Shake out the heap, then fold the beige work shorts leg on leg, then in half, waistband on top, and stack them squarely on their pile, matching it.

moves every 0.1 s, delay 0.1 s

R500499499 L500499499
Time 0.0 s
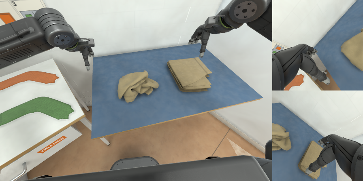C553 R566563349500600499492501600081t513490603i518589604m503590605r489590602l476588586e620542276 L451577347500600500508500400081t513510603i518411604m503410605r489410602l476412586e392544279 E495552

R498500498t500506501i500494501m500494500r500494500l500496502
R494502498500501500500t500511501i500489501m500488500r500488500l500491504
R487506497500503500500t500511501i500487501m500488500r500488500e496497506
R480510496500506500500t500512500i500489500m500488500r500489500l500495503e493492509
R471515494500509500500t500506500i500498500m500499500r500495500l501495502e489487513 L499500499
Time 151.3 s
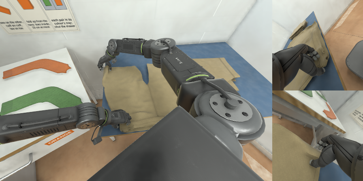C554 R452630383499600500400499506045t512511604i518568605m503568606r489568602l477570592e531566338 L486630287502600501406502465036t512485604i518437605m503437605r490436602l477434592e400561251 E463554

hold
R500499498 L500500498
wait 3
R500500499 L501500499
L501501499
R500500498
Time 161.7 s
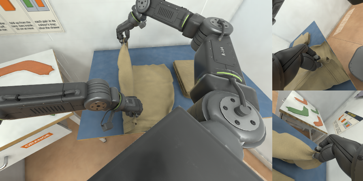C554 R485582385490599500401489503000t513530604i518541605m502540607r489539602l476540591e567549336 L501606290501600500403500474000t512469605i518456606m502456606r489462602l477460592e409548261 E463554

B475458501
B480466500
B486477500
B494489500
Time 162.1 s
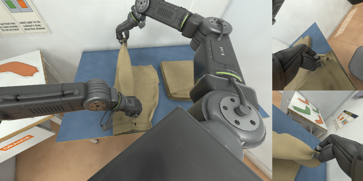C554 R484583385489599500401489503000t513530604i518541605m502540607r489539602l476540591e565549336 L500606290500600500403500474000t512469605i518456606m502456606r489462602l477460592e408548260 E463554

hold
hold
hold
R504498499500500500500
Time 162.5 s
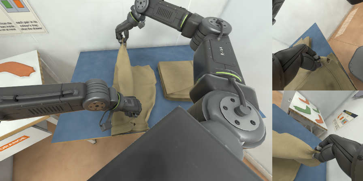C554 R484583385490599500401490503000t513530604i518541605m502540607r489539602l476540591e566549336 L500606290501600500403501474000t512469605i518456606m502456606r489462602l477460592e409548260 E463554

hold
hold
R498499498
hold
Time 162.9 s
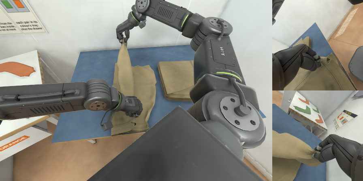C554 R485582385490599500401490503000t513530604i518541605m502540607r489539602l476540591e566549336 L501606290500600500403500474000t512469605i518456606m502456606r489462602l477460592e409548261 E463554

hold
hold
hold
hold
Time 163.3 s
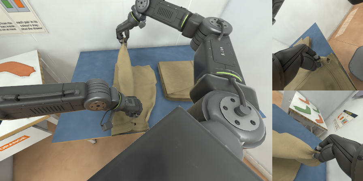C554 R485582385490599500401490503000t513530604i518541605m502540607r489539602l476540591e566549336 L501606290501600500403501474000t512469605i518456606m502456606r489462602l477460592e409548261 E463554

hold
R501499498500500501500
R504500499500500503500 L501500499500500501500
R507502499500499506500 L503501499499500503500
R511504500500498509500 L504502499499501505500
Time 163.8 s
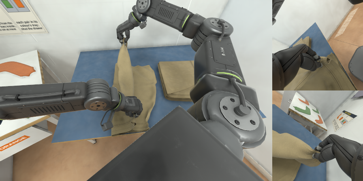C554 R486583385488599500401488503000t513530604i518541605m502540607r489539602l476540591e567549336 L501607290500600499403500474000t512469605i518456606m502456606r489462602l477460592e410548261 E463554

R516507501500498512500 L506503499499501507500
R520510501499498515500 L507504499499501508500
R523512501499498518500 L508505499498501510500
R525514502499497520500 L509507499498502511500e522499514
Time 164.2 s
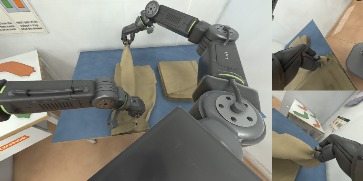C554 R491586386473596499404473500000t513530604i518542605m502541607r489539602l476540591e573553334 L503608290492600498403491476000t512469605i518456606m502456606r489462602l477460592e414546264 E463554

R525516502499497521500 L509507499498502511500e523507514
R525518503499497522500 L509508499498502511500e521515513
R524520502499497522500 L509508499498502511500e520517512
R525520503500497522500e505526492 L509509499498502511500e523519513
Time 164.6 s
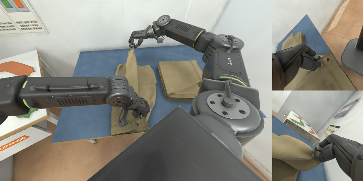C554 R498591387449586497414449497000t513530604i518542605m502541607r489539602l476540591e580559330 L505611290478597495405478478000t512468604i518456606m502456606r489462602l477460592e421547269 E463554

R524521503500497522500e498535494 L509509499498502511500e523519511
R524522502500498520500e494542494 L508509500498501511500e524519510
R523524502499499514500e492537494 L508509500498501509500e522517508
R523525501e492528496 L508510499499502507500e520515506
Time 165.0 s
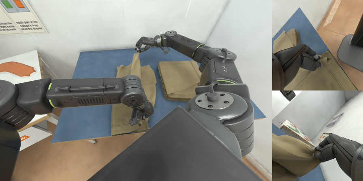C554 R506598388429571495430429495000t513531604i518542605m502541607r489539602l476540591e581570327 L508614290465594493408465481000t512468604i518456606m502456606r489462602l477460592e429554272 E463554

R521526501500499501500e491521498 L508511498499503506500e518515504
R520526501500499498500e490517499 L508511498500503505500e517514504
R518526501e489515499 L507511499500502505500e516514502
R517525501500500497500e489512500 L507510499500502504500e514513502
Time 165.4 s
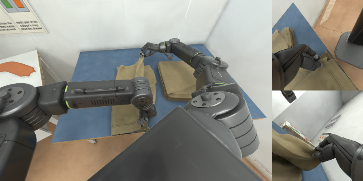C554 R514607389428569494432427495000t513531604i518542605m502541607r489538602l476540591e578578326 L510618290458591493411458484000t512468604i518456606m502456606r489462602l477460592e435559274 E463554

R514522500e489509502 L506509499499502504500e513510502
R511518500e491501504 L505508499
R507512499e493496506 L503505499500501502500
R505507499501500499500e496492505 L501503498
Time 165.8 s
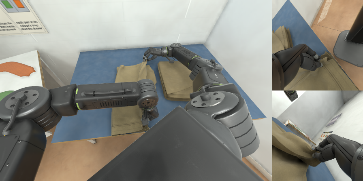C554 R519615390429570494430429495000t513531604i518542605m502541607r489538602l476540591e575581326 L512621290454589493412454487000t513468604i518456606m502456606r489462602l477460592e440563275 E463554

R503503499 L500501498
Li497527485m503515492
R501499498500500499500
R500499498 Lt507457470
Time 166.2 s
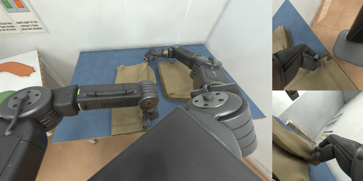C554 R520617390429571494430429494000t513531604i518542605m502541607r489538602l476540591e575579327 L512622290454588493413453487000t513467604i518455606m502457606r489462602l477460592e440563275 E463554

hold
Li497528484m503516491
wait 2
R501500498500500499500 L500501499t507457470
R502502498501500497500 L501502499
R503506498501500494500 L501505500
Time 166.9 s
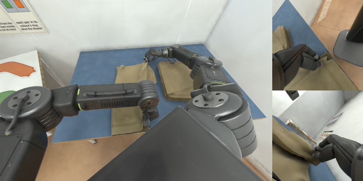C554 R520617390430571494429430494000t513531604i518542605m502541607r489538602l476540591e575579327 L512622290454588493413453487000t513467604i518455606m502457607r489462602l477460592e440563275 E463554

R504509498501500490500e502502498 L502507500500500499500e501511497
R505511498501501488500e502503498 L502509500500500498500e500516498
R506512498501501488500 L502509500e499519496
R505510497501500489500 L502508500501500498500
